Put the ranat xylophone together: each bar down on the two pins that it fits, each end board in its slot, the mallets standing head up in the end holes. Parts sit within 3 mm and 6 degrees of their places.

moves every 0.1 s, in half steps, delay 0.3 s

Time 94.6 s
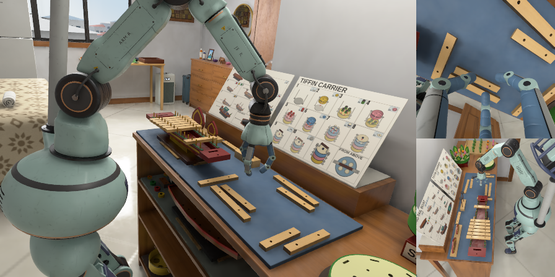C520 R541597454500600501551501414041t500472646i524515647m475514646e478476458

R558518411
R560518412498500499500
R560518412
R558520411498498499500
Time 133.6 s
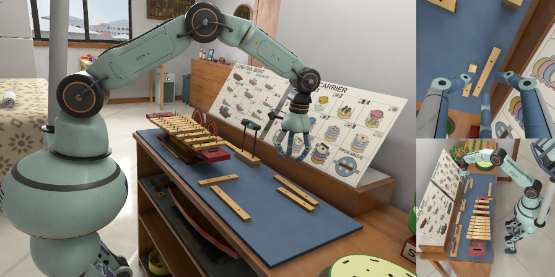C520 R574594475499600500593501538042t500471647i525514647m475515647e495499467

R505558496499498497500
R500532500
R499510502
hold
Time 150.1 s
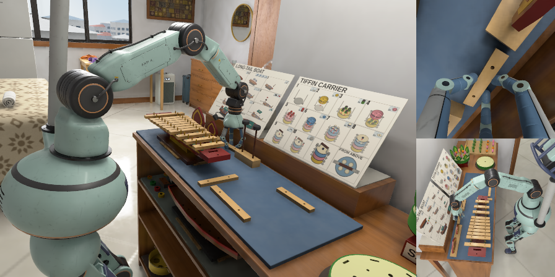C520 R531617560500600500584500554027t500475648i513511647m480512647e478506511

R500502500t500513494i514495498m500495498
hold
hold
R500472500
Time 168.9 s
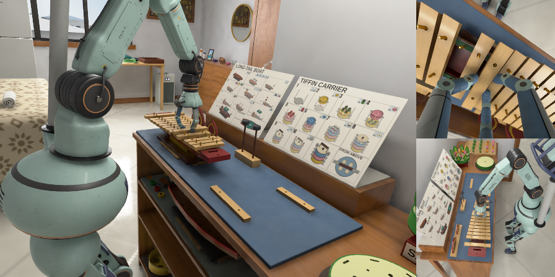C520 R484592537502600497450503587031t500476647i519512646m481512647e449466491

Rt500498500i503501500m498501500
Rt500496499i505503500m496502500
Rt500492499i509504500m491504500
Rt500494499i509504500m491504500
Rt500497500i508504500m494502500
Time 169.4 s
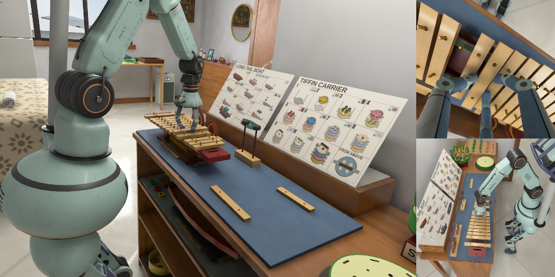C520 R484592537502600497450503587034t500474647i520513646m480513646e449466491

Ri506503500m496501500
R499502502
Rm501500500
R499500502i503501501
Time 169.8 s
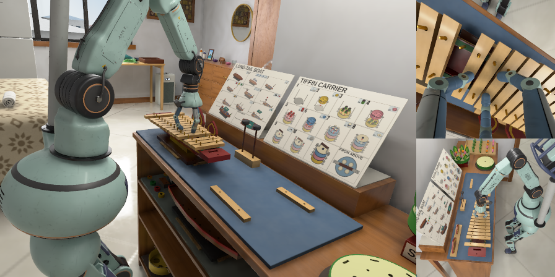C520 R484592537502600497450503587050t500468646i529517646m472516646e449466491

R499496502
R501480498500502500500
R508464491500506500500i501501501
R532460471500516500500i497499500
R555464451500526500500
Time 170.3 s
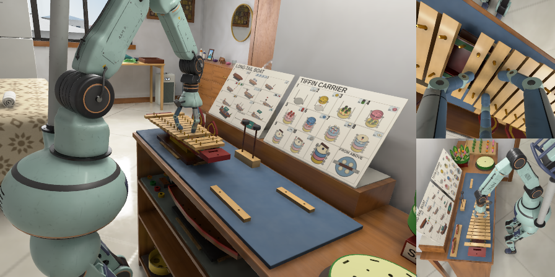C520 R484591538502600497451503587050t500468647i531517646m472516646e448465491

R572480437501532498500i496498500
R577496434501536498500i498499500
R575506432500538500500
R576512431500538500500
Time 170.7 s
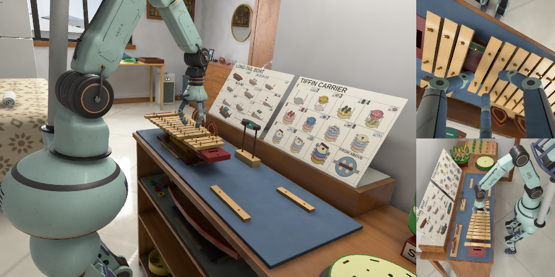C520 R493583530501600498464503593049t500468647i529517647m473516646e449463484

R576518431501536498500
R576520431499536497500
R575518432499536497500
R575518432501536498500
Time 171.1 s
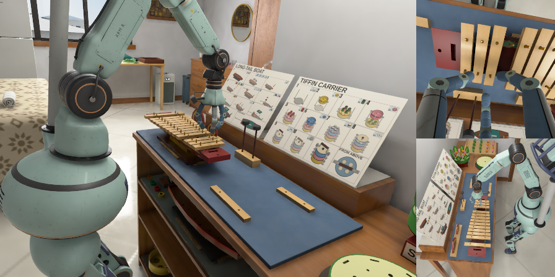C520 R509585515500600499491502600048t500468647i528516647m473516646e457465480

R575520432500536500500
R575520432498536499500
R575520432499538497500
R575518432501538498500
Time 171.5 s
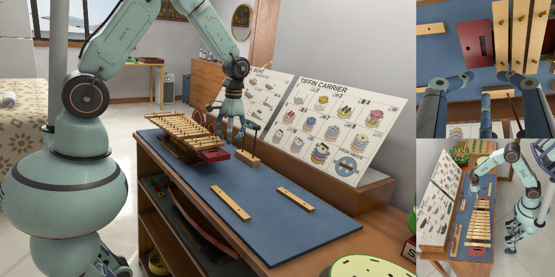C520 R526589500500600499519501598048t500468647i528516647m473516646e467470476

R576518431500536500500
R576520431498536499500
R575522432499536497500
R575522432501536498500
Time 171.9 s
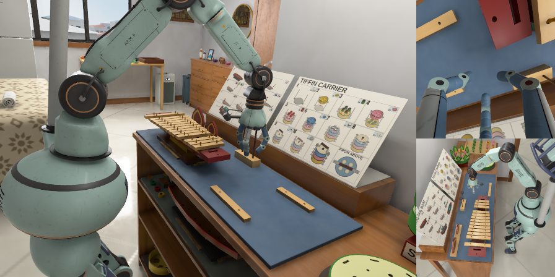C520 R543593485500600500546500589048t500468647i528516647m473516646e478478471

R572524433501536498500
R571530435499536497500
R568540440498534499500
R560546447500528500500
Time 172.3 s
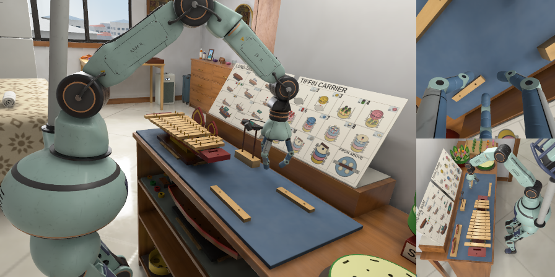C520 R560598470500600500569500573048t500468647i528516647m473516646e489489464

R541550465501518498500
R520546482499510497500
R506528495
hold
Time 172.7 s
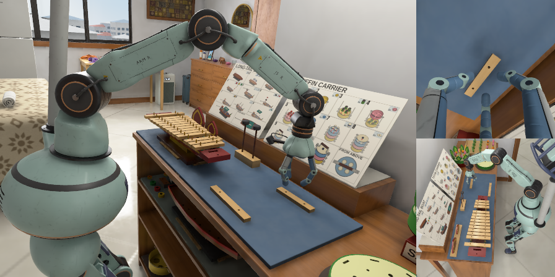C520 R574607458499600500584501554048t500468647i528516647m473516646e499504458

hold
hold
hold
R500510500
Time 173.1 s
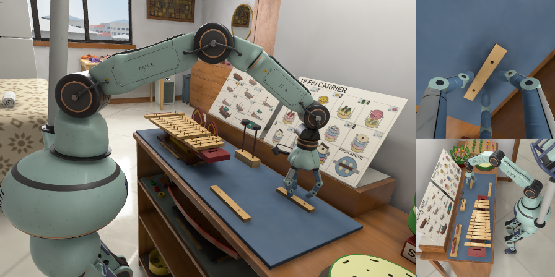C520 R575612456500600500585500552048t500468647i528516647m473516646e500506458

R500520500
R502524501
R502520501
R500512500
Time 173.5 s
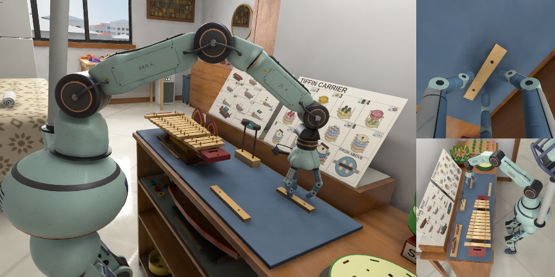C520 R575614456500600500585500552048t500468647i528516647m473516646e501507458

hold
hold
hold
Rt500509500i492495500m508495500
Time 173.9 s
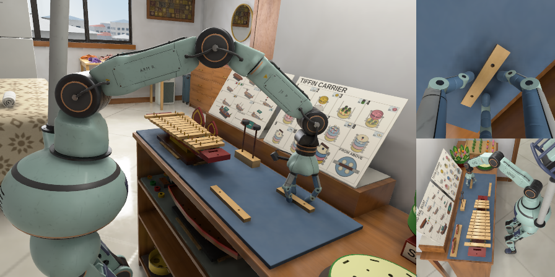C520 R575617456500600500585500552048t500468647i528516647m473516646e501509458

hold
Ri493496500
Rt500504500
Rt500505499i496498499m502498500
Rt500507498i495497498m503497500
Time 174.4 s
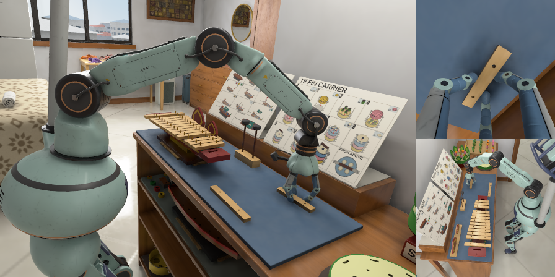C520 R575617456500600500585500552034t500475647i522513647m479513647e501509458

Rt500509497i495495498m503496500
Rt500509497i496494498m503495499
Rt500510496i497493498m503494498
Rt500510495i499492498
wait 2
R494470505500498500500
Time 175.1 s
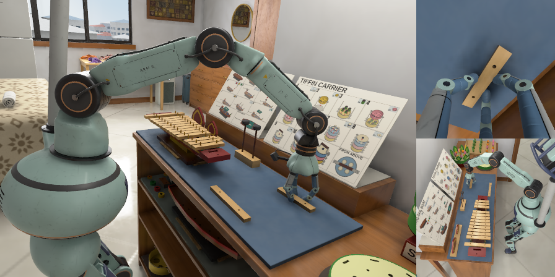C520 R575617456500600500585500552029t500477647i519512647m481512647e501509458

R484440513500492500500
R464428529500480500500
R445432545500470500500
R433440556499464502500
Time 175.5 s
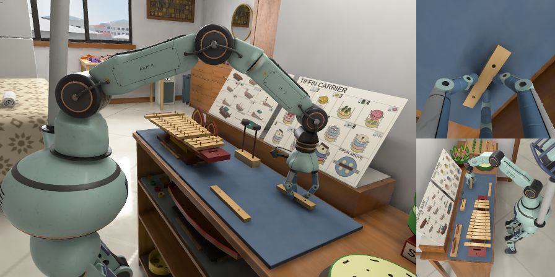C520 R574610458501600500584500555030t500476646i519511647m481512647e499504459

R427454562501462503500
R423466564501460503500
R418470568501456503500
R417474569499454502500
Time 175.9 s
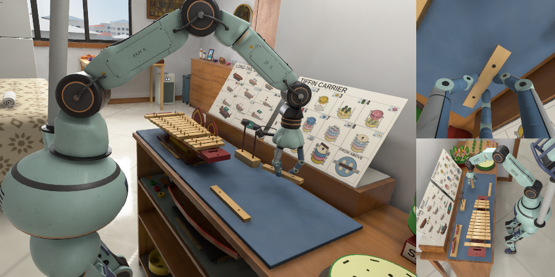C520 R562599467501600499570500572030t500476646i519511647m481512647e490490463

R417478569500456500500
R421480567501458503500
R421480567501456503500
R420480569501456503500
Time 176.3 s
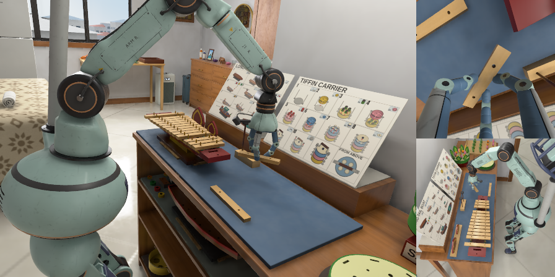C520 R542592484501600500539500592030t500476646i519511647m481512647e475475471

R417478569501456503500
R418480568502456501500
R418480568500456500500
R419482566499458502500
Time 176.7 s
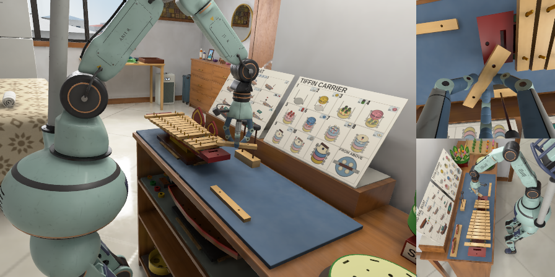C520 R524587499500600500507500600030t500476646i519511647m481512647e463467475

R420484569501456503500
R421488567501456503500
R423492564502460501500
R443504548502470501500
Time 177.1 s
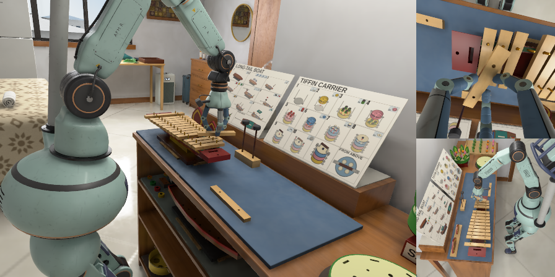C520 R505583513501600499473501596030t500476646i519511647m481512647e452462478

R464514531501480503500
R483514515
R495510504502498501500
R500506500
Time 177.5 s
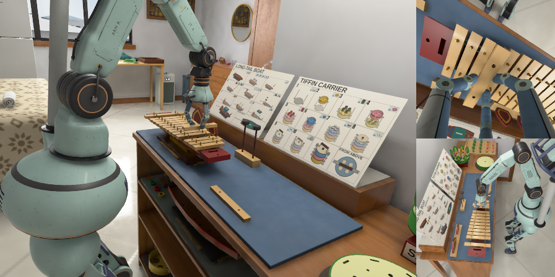C520 R492584524501600499451501587030t500476646i519511647m481512647e447461481

R501504498
R502502501
hold
R500500500
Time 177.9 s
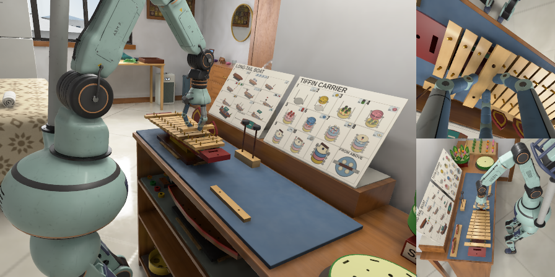C520 R492586524500600500450500587030t500476646i519511647m481512647e448462482

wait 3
R500502500502502501500
R500506500502504501500
R500512500502504501500
R500514500
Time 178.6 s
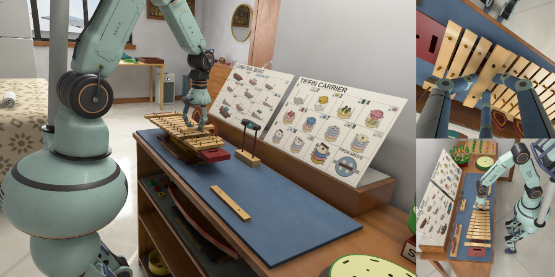C520 R492586525500600500450500587030t500476646i519511647m481512647e448462482

R498516499
R498516499
R500518500
R500518500
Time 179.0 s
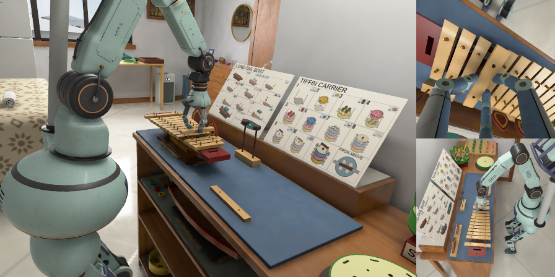C520 R492588524499600501452498588030t500476646i519511647m481512647e449463483

R500512500
hold
hold
Rt500501500i501500500m499499500
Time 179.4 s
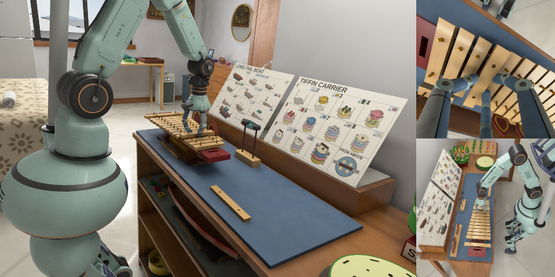C520 R492592524499600501452498588030t500476646i519511647m481512647e451464485

Ri501500500
Rt500499500i501500500m499500500
Rt500497500i503501500m497501500
Rt500496500i504502500m496502500
hold
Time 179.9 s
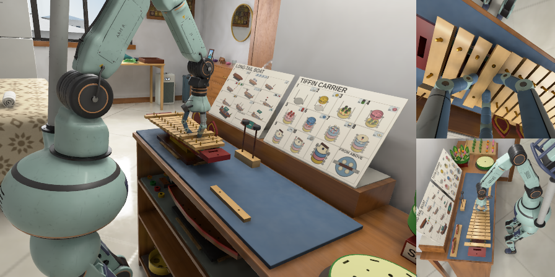C520 R492592524499600501452499588031t500475647i520512647m481513647e451464484

Rt500497500
hold
hold
hold
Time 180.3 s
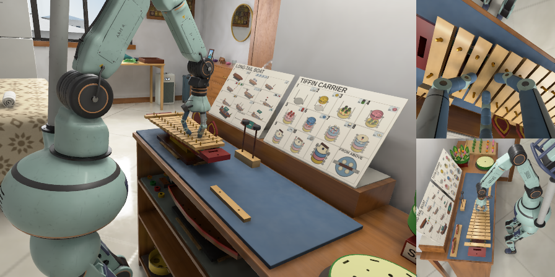C520 R492592524499600501452499588040t500471647i524514647m477515647e451464484

R499500502
hold
R499498502
R501482498501502498500t500501500
R504466491501506498500i501500500m498501500
R513464463500520500500m498500500
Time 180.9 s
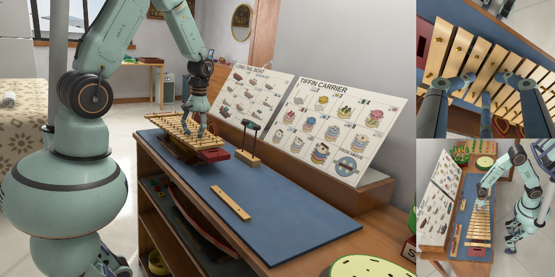C520 R491592525499600501452499588041t500470647i524514647m477515647e451464485

R525468435499538502500
R533484416499548502500
R536500408499552502500
R536512404499554502500
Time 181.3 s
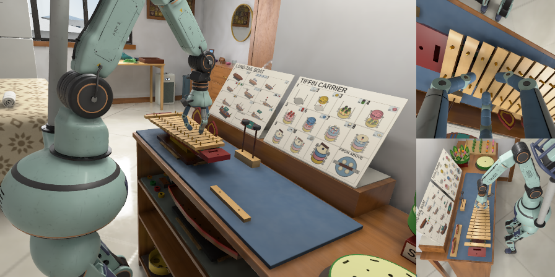C520 R493586519500600502462498593041t500471647i524514647m475515647e448461480

R537518407497554501500
R535522405497554501500
R536524408498554499500
R536524408498554499500
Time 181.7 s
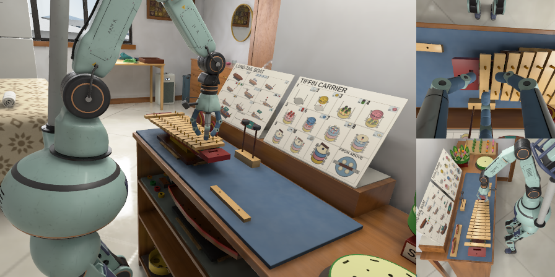C520 R502586497499600502507498600041t500471647i525514647m475515647e450460472

R537526407496552499500
R536528408497552501500
R535530410498552499500
R535534410497552498500
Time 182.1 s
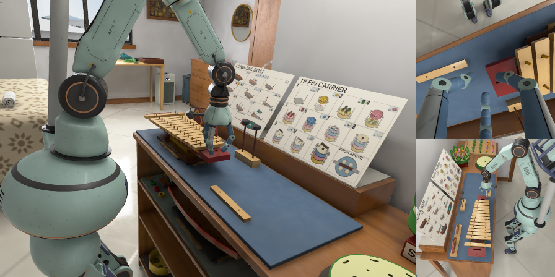C520 R510592476499600501546499589042t500471647i525514647m475515647e457462466

R533540412497550501500
R531548422498546499500
R527556431498540499500
R516556455498524499500
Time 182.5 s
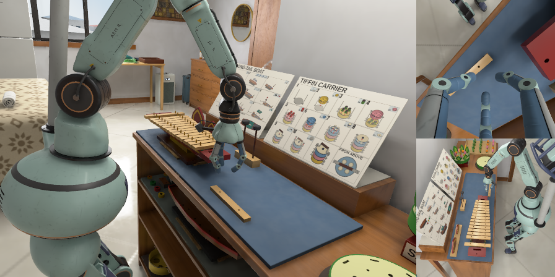C520 R518599457499600501576500565042t500471647i525514647m475515647e467467460

R506546480498510499500
R502526494498504499500
R500508500
hold
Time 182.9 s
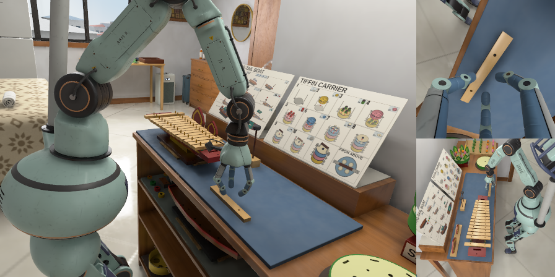C520 R522611446500600501588500548042t500471647i525514647m475515647e477475455

hold
hold
R502512501t500497500i503501500m498501500
R502524501
R500524500
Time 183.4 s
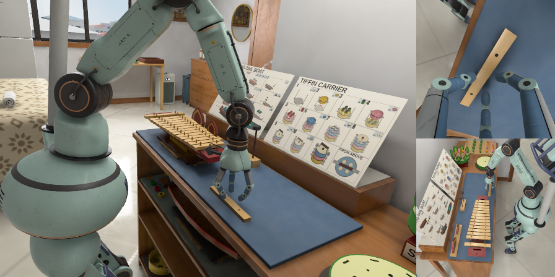C520 R522612446500600500588500547042t500471647i525514647m475515647e477475455

R500520500i501501500
R499512502
hold
R500500500
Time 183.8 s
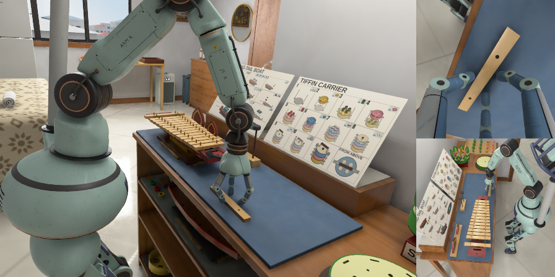C520 R522616446500600500588500547047t500469647i527515647m473516647e481478454

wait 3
Rt500509500i492496500m507496500
hold
Rt500507500m508495499
Rt500503499m509495498
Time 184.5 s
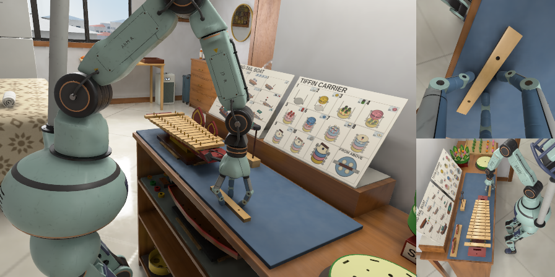C520 R522617446500600500588500547047t500469647i527516647m473516647e481478454

Rt500505499i497497499m510494497
Rt500506499i497496499m509493497
Rt500508498i497495498m505493497
Rt500509497i498494498m500493498
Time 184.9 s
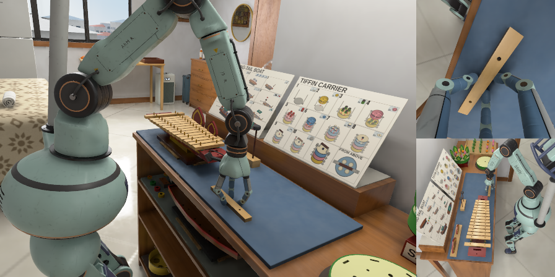C520 R522617446500600500588500547031t500475647i520513647m481512647e481478454

Rt500511496i499494498m494493499
Rt500512495i500494498m490494499
hold
hold
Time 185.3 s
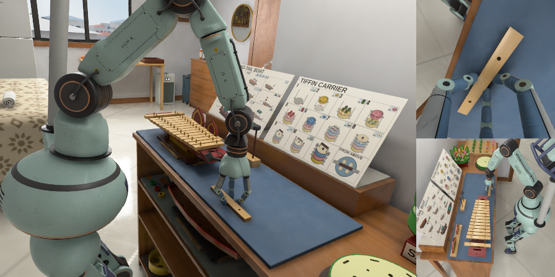C520 R522617446500600500588500547027t500476648i518511646m485511646e481478454

R499470502
R498438506500502500500t500502499i502499502m504500502
R492416516500506500500i504499502m507501502
R484406530500510500500t500503498i505498502m511500501
